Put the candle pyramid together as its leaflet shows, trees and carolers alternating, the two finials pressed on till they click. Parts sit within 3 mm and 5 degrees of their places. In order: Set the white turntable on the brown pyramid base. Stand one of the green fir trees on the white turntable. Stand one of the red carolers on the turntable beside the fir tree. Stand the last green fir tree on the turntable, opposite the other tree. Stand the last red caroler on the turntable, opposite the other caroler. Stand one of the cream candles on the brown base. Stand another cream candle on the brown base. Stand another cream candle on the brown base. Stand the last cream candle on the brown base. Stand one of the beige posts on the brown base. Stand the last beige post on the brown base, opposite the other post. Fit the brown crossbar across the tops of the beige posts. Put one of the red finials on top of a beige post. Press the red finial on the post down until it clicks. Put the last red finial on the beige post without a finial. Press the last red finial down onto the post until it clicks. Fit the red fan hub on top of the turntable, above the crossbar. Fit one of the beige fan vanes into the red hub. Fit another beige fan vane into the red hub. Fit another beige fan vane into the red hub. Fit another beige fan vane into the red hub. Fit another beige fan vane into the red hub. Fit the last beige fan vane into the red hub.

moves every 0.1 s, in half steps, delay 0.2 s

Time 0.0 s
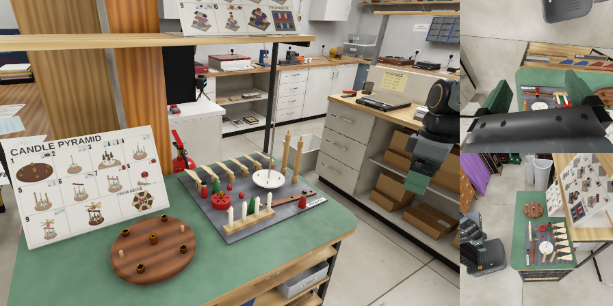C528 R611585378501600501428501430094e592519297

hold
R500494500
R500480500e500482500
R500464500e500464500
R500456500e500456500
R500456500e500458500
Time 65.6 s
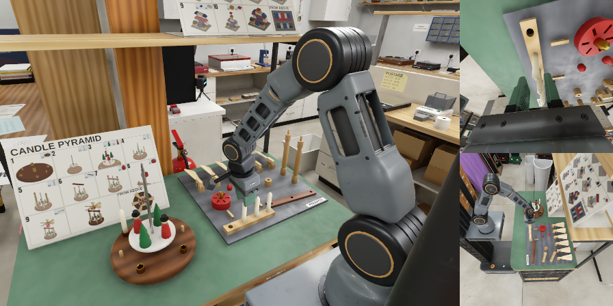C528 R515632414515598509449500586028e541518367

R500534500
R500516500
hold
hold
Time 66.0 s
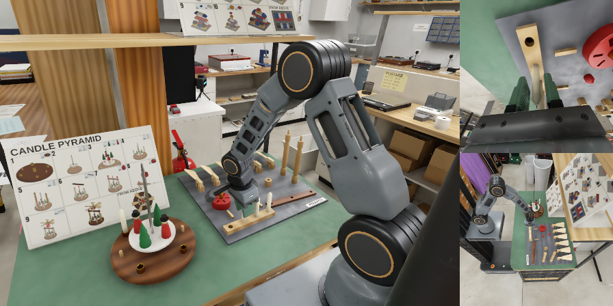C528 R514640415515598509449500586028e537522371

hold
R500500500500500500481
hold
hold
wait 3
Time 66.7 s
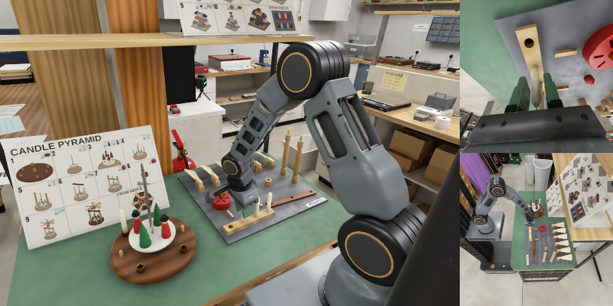C528 R514640415515598509449500586018e537522371

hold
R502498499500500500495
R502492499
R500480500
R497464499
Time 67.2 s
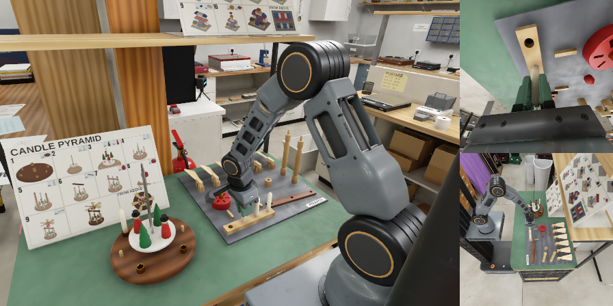C528 R514640415515598509449500586013e538522371

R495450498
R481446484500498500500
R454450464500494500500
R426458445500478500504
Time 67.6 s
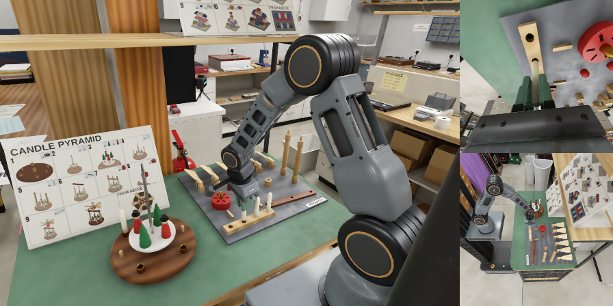C528 R513630413515598510448499586013e541517365

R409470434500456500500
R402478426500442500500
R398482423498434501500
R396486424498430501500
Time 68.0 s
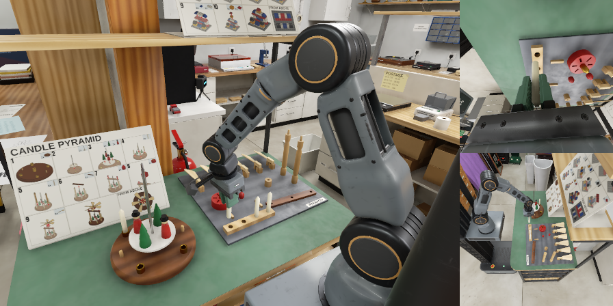C528 R497623401513598514430499571013e537515355

R396490422498430501500
R396494424498430501500
R393498425498430501500
R394508429498436501500
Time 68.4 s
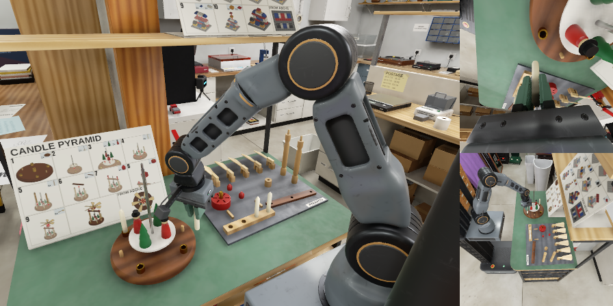C528 R474620384505598518404500527013e530517348

R396518432499444503500
R415528449501460502500
R439534469501480502500
R465534486
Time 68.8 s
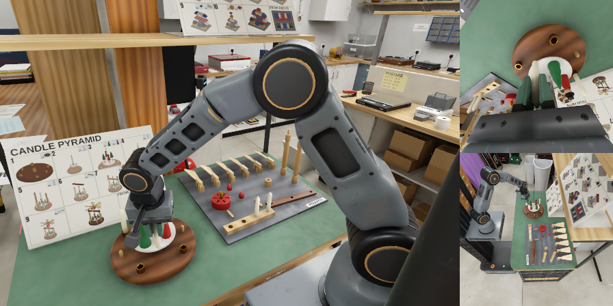C528 R451622369497598518402500483013e518524344

R485532495498498501500
R497522499
R501510502
hold
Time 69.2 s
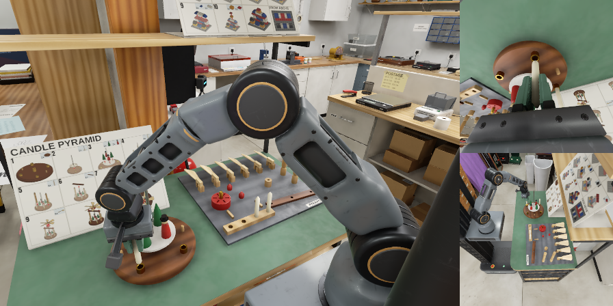C528 R445629366496598517403500477013e513528344

hold
hold
R502504499
R502508499
R500510500
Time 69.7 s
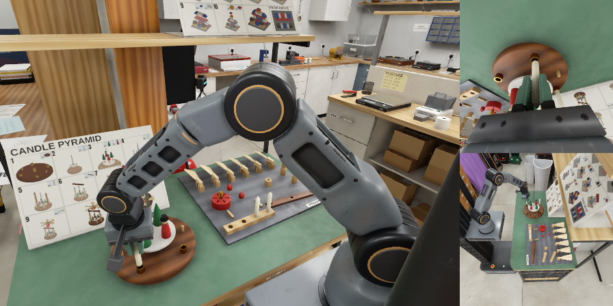C528 R445629366495598517403499477013e512529344

R500510500501500502500
R500510500
R502510499
R500510500
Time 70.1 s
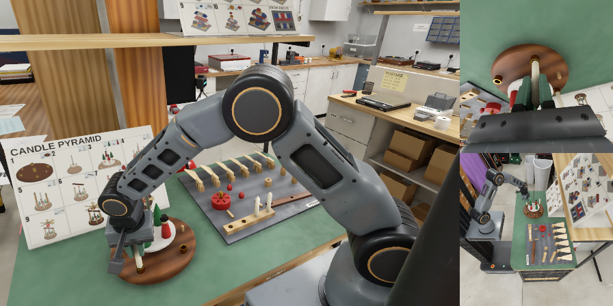C528 R445632366495598517403499477013e512529344

R500512500
R500512500
R500512500
R500508500
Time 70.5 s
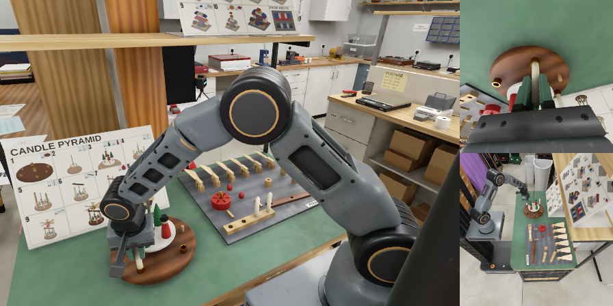C528 R445634366495598517403499477013e511531345

hold
hold
R500502500500500500515
hold
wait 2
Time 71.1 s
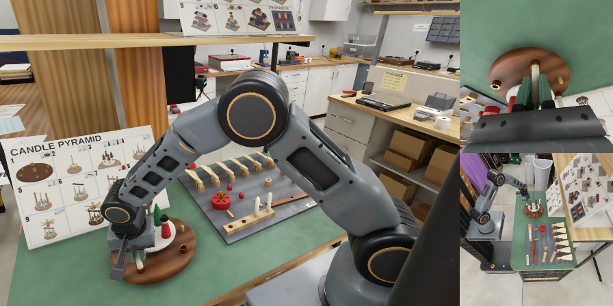C528 R445635366495598518403499477013e510531345

hold
hold
R501492502
R501476502
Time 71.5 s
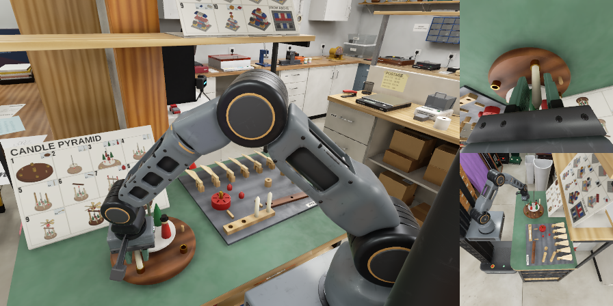C528 R445636366495598517403499477028e510531345

R500450500
R502420499
R505404502
R516404509
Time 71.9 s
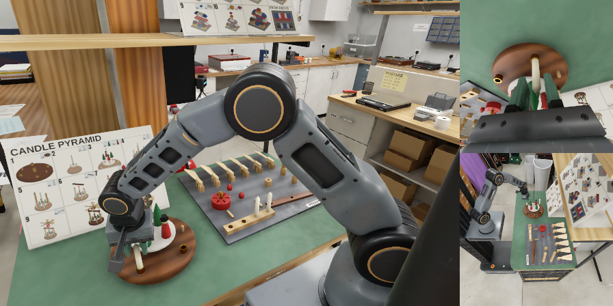C528 R445625366494598517403499477028e515526344

R534426523
R560458540499500498500
R583484556497500497500
R598500568495498498500
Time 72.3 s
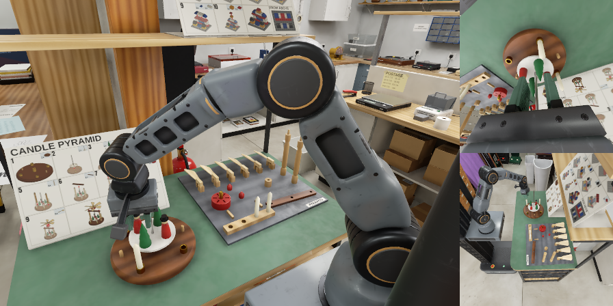C528 R453609371495598517403499477028e526518344

R607508575493498498500
R611508578492498496500
R610508576492498496500
R608508577492498496500
